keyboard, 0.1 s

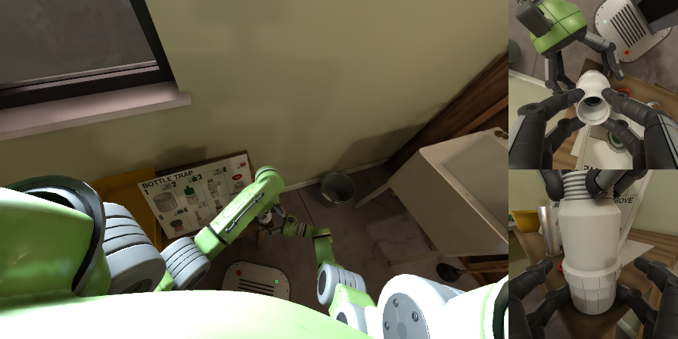R 48 840 263, -92 14 37, 38 -1 93, 98, tips 19 -56 146, 18 58 146, -18 32 146, -18 -33 146. L 45 741 263, 0 100 0, -79 1 -61, 18, tips 20 16 145, 18 -18 145, -18 -15 145, -18 16 145. Base. Camera 1670, 0 85 53, 100 0 0

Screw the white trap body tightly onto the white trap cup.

R> x1 L> e11 x15
